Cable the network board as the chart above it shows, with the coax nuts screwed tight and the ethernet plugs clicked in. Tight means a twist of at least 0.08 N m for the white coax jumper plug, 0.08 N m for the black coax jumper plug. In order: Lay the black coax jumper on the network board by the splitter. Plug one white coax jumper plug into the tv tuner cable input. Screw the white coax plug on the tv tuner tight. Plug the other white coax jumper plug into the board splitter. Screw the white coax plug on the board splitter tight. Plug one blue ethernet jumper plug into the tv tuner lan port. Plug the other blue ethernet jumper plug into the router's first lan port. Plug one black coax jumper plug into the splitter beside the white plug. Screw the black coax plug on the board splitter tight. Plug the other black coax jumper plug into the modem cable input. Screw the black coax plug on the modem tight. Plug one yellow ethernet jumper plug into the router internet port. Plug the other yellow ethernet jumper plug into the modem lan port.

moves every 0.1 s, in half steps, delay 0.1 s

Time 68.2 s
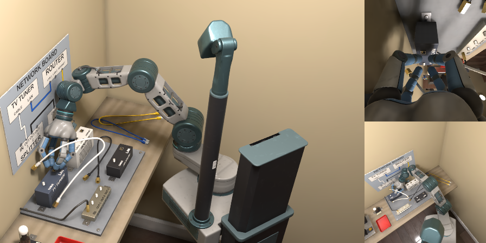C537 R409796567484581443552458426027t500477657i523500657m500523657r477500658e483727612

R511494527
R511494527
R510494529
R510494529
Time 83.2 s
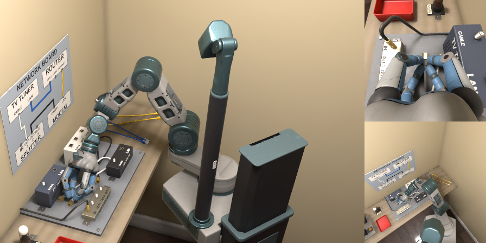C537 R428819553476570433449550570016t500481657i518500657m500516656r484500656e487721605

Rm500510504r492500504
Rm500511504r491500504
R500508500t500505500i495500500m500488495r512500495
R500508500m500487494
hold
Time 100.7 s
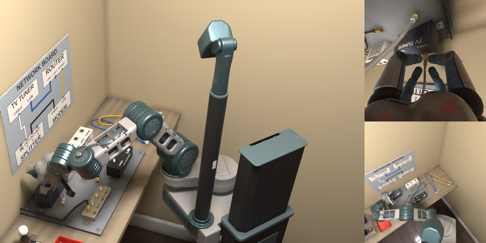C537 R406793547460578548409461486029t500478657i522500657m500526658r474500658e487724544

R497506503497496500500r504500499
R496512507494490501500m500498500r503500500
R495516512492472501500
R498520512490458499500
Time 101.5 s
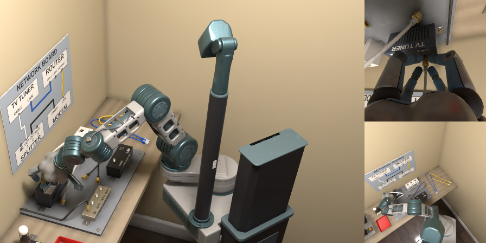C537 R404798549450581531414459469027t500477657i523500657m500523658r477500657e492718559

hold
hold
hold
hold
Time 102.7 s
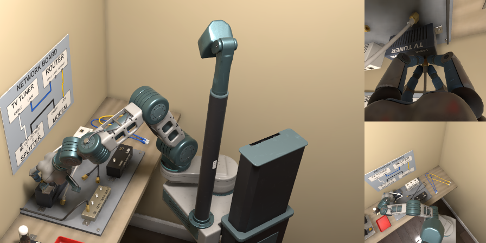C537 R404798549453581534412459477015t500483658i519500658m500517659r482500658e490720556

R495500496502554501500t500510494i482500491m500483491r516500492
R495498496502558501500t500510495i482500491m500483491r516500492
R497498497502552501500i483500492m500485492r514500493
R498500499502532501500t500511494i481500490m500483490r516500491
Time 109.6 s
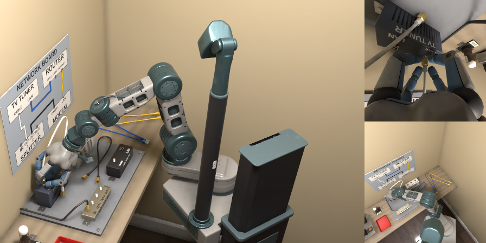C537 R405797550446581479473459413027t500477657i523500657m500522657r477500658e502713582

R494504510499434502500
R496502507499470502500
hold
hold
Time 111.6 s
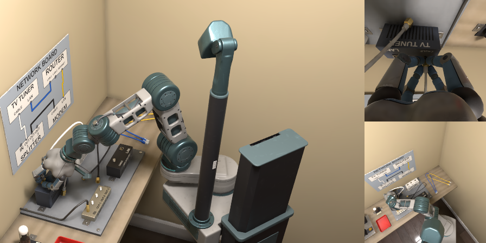C537 R404798550444581516425459449014t500485657i516500657m500518657r485500656e499714568

R494498492500592503500
R492498494500578503500
R493498496500562503500
R491496498500554503500e444568417
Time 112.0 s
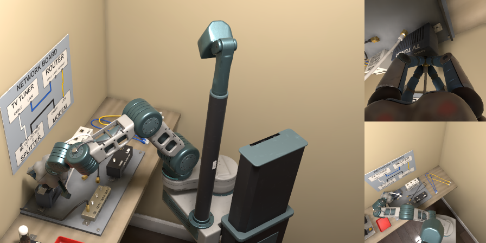C537 R404798549464581546409459501014t500485657i516500657m500518657r485500656e487723545

R494498498502544501500e455572426
hold
R499498502502506501500
R499498502
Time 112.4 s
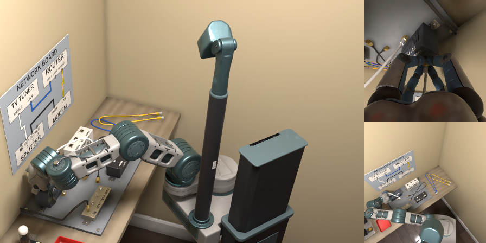C537 R404798549476581553412459523014t500485657i516500657m500517657r485500657e478735532

hold
hold
R499498502502496501500t500515493i479499488m501480489r518499490
R499498502502492501500t500507497i490500495m500491496r508500496
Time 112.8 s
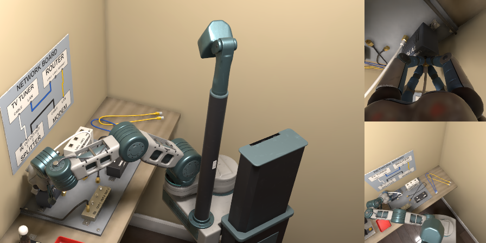C537 R404798549476581553412459523014t500485657i516500657m500517657r485500657e477736531

R499496502500484503500t500499500i501500500m500501500r499500500
R500494503499470502500t500498500i503500500m500503500r497500500
R501492506500446500500t500496500i504500500m500505500r496500500
R504494508500424500500t500497499i504500500m500504500r496500500
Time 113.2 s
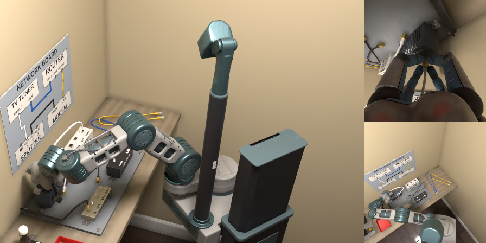C537 R404798549467581549409458507019t500481658i518500657m500519657r482500657e483728536

R508496506498412499500m500501500r497500500
R509500508498406499500
R506502508498402499500t500499500
R504500508497402497500t500499500i501500500m500501500r499500500
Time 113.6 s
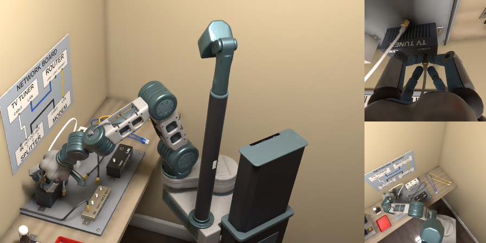C537 R404797550444580520423459451024t500479657i521500657m500521657r479500657e497715558

R502498510497402497500t500499500
R499500510498402499500t500499500i501500500r498500500
R497502510498402499500
R495506509497404500500
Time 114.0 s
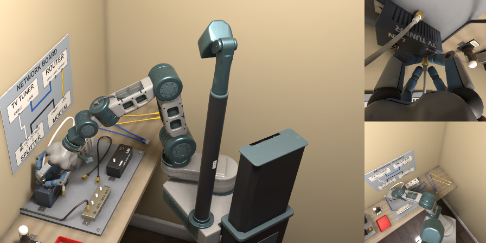C537 R404798550446581479473459413026t500478657i522500657m500522657r478500657e502712580

R498506509497432500500
Rm500501501
R500498500500492500500
R500500500
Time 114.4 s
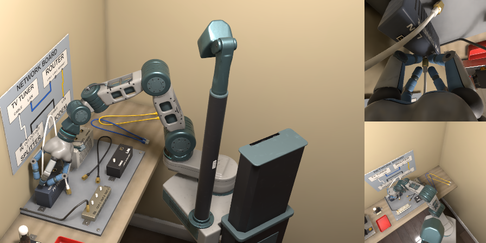C537 R404798551458581459508458409027t500477657i523500657m500523657r477500657e495715590

hold
hold
hold
R500500500500502500500t500504500i495500500m500495500r503500501
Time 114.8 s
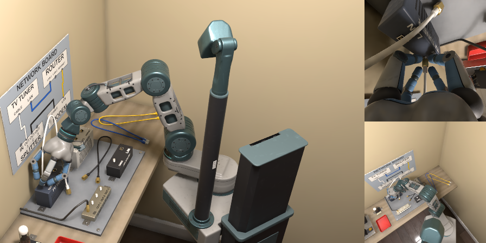C537 R404798551458581459508459409027t500477657i523500657m500524658r477500657e494715590

R500500500500504500500m500494500r510500501
R501498498500508500500t500505500i495500500r507500500
R501500498500512500500t500505500i495500500m500494500r506500500
R501500498500520500500t500505500i500500499m500495499r501500499
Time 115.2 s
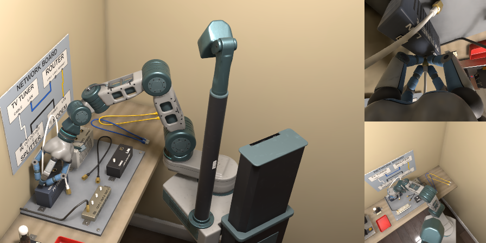C537 R404798551456581461504458409018t500482657i519500658m500519658r482500658e495715590

R503500497500534500500t500503498i494500497m500494497r507500497
R502502494500560500500t500510495i483500492m500483491r518500491
R502500491500582500500t500515492i475500487m500475486r526500486
R503500490500592500500t500516492i474500486m500474485r527500485
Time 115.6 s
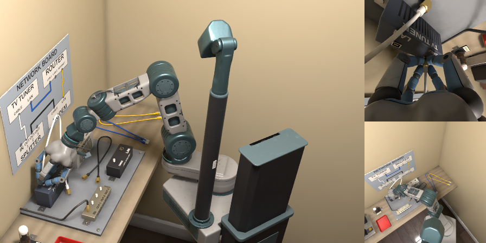C537 R404798551446581477474458413014t500484657i518500657m500517658r484500658e500713585

R501500490500594500500
R498500490500594500500r527500484
R496500492502594501500
R494500492502594501500i474500485
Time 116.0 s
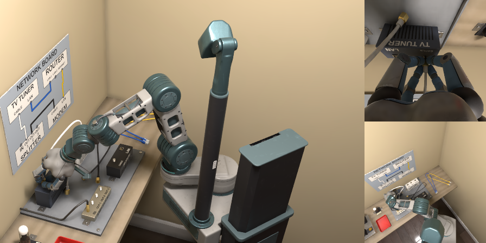C537 R404798550444581516425458449012t500485657i517500658m500516658r484500658e500713566

R492500494502592501500
R494500495502578501500
R493500496502562501500
R494498498500552503500
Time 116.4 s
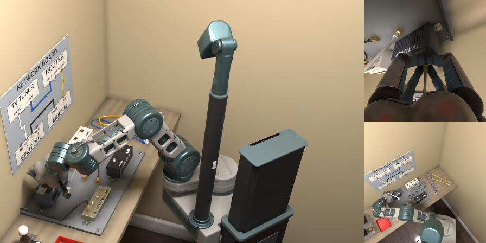C537 R404798549462581544409459496012t500485657i517500657m500516658r484500658e487722544

R496500499500544503500
R497500500502524501500
hold
R500500500
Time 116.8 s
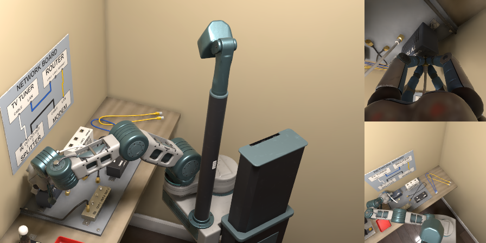C537 R404798549476581553412459524012t500485657i517500657m500516658r484500658e478735532

hold
Rt500513493i478500488m500479488r523500487
R499500502500498500500t500505498i491500496m500491496r510500496e508494496
R499500502500494500500t500499500i501500500m500501500r499500500e513484503
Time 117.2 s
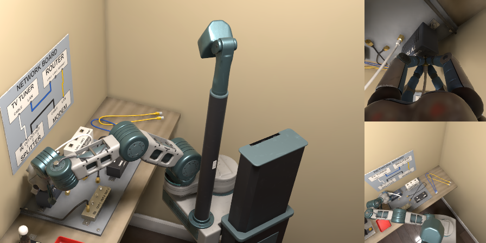C537 R404798549476581553412459523013t500485657i517500658m500516658r484500658e477736532

R500498503502486501500t500497500i503500500m500503500r497500500
R500496503502474501500t500496499i505500499m500504499r496500499
R502494504500454500500t500494500i506500500m500506500r493500499
R505494507500434500500t500494500i504500500m500504500r495500499
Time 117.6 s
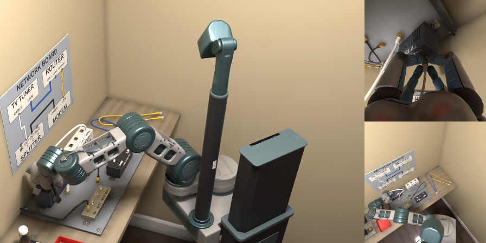C537 R404798549468580550410458509021t500480657i521500657m500520658r481500658e482729535

R506496508498420499500t500495500i501500500
R508498506498410499500t500499501
R505500507498404499500t500501501
R505500509498402499500t500502500
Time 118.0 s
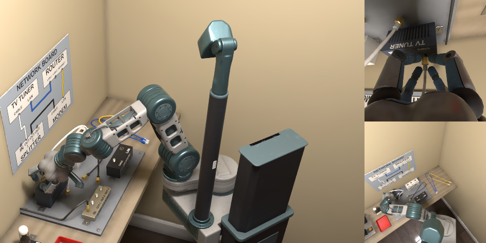C537 R404797550448580528417459464029t500475657i524500658m500523658r476500658e497715554

R502498510498402499500r501500500
R499498510498402499500
R497500510498402499500
R495504509498402499500
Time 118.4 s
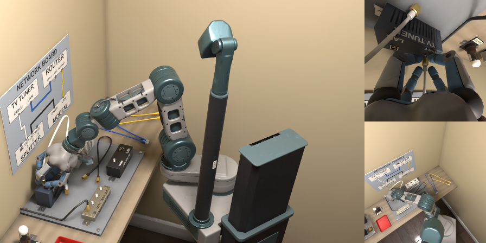C537 R404797550444581483467459415027t500477657i523500657m500523658r477500657e503712576

R495504509497420500500
R496502507497456500500
hold
R500500500
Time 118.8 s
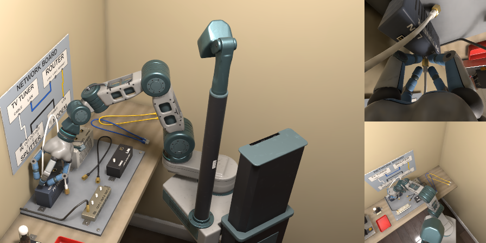C537 R404798551458581459508458409027t500477657i523500657m500523658r477500657e495715589

hold
hold
hold
R500500500500502500500t500505500i495500500m500494500r505500500
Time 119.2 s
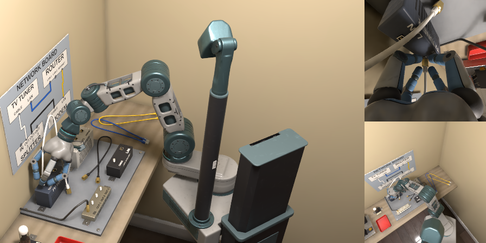C537 R404798551458581459508458409027t500477657i523500657m500523658r477500657e494715589

R500500500500504500500
R501500498500506500500t500505500i495500500m500494500r505500500
R501500498500510500500t500505500i495500500m500494499r505500500
R501498498500522500500t500505500i499500500m500499499r502500500
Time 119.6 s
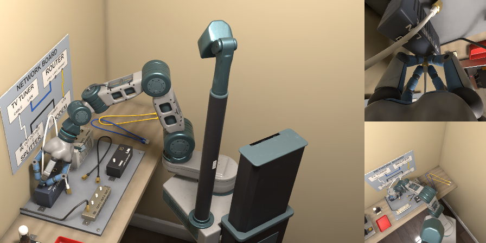C537 R404798551457581460506458409017t500482657i519500658m500518658r481500658e495714589

R503500497500536500500t500505497i491500495m500490495r509500495
R502500494500558500500t500509494i482500490m500481490r517500490
R502500491500580500500t500516491i474500485m500472485r526500485
R502498491501592498500r524500486
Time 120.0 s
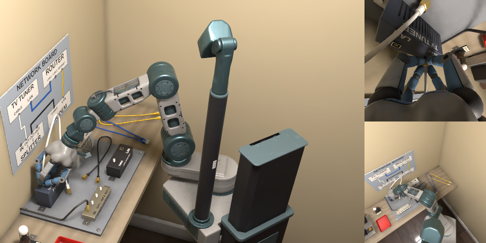C537 R404798551446581477474458413012t500485656i517500657m500516657r484500657e500713583

R501498490501594498500
R499498492502594501500
R496498492502596501500
R494498492502596501500
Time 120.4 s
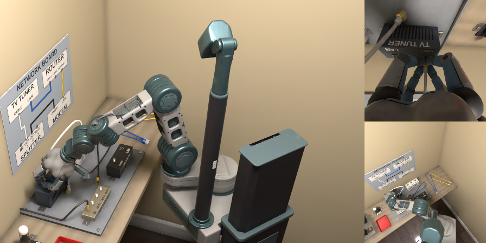C537 R404798550444581517425459449011t500485657i517500657m500516658r485500657e501713564

R492498494502592501500
R494498495500576503500
R494498498500560503500
R493498499502552501500
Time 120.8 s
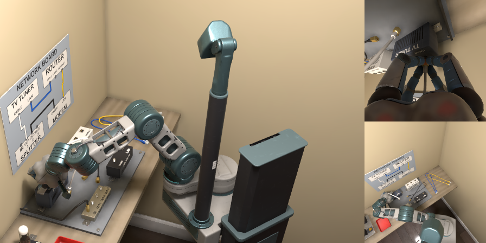C537 R404798549464581546409459501011t500485657i516500657m500515658r485500657e488722542

R496500499500544500500
R498500499499524502500
hold
hold
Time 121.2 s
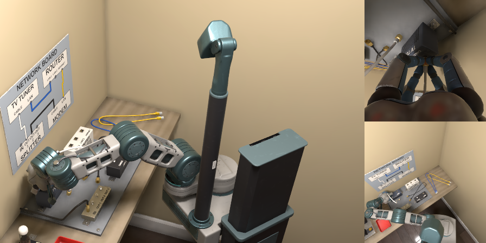C537 R404798549476581553412459523011t500485657i516500657m500515658r485500657e478735532

R500500500502498501500t500513493i480500489m500478487r520500489
R500498503500494500500t500506497i491500496m500490495r509500496
R500496503500482500500t500499500i501500500m500501500r499500500
R502496504500470500500t500497500i503500500m500503500r497500500
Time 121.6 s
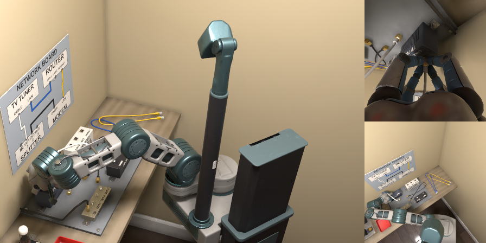C537 R404798549474581553411458520013t500484657i517500657m500516658r484500657e479734532

R503494505500450500500t500496500i504500500m500505500r496500500
R503494505500432500500t500495500i505500500m500507500r494500500
R506494508498418499500t500495500i505500500m500505500e578434594
R506498508498408499500t500496500i502500500m500503499r497500500
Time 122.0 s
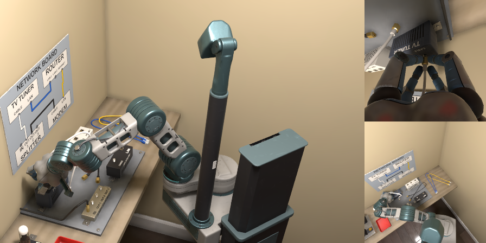C537 R404797550455580539411458483024t500479657i522500657m500521658r479500657e490721544

R506500505498404499500t500499500
R505500509498402499500
R502500510498402499500
R499498510498402499500
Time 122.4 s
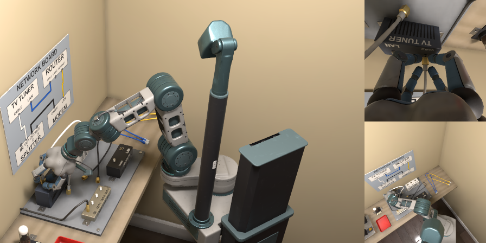C537 R404797550441581501442459429028t500477657i523500657m500523657r477500657e503712567

R497500510498402499500
R494504510498402499500
R495506509497426500500
R498504506497464500500
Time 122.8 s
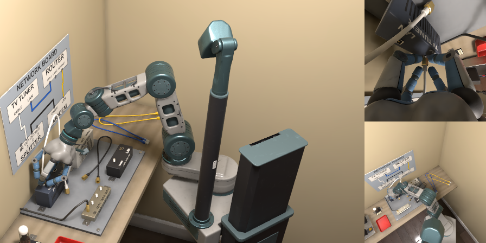C537 R404798551454581464499459409027t500477657i523500657m500523657r477500657e498713585

hold
hold
R497500503500500500500
hold
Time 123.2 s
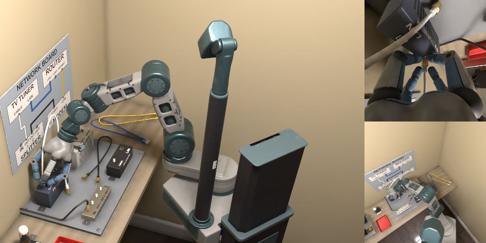C537 R404798551458581459508458409027t500477657i523500657m500523657r477500657e495715589

hold
Rt500505500i495500500m500492500r505500500
R500500500500504500500m500490500
R501500498500508500500t500505500i495500500m500495500r505500500
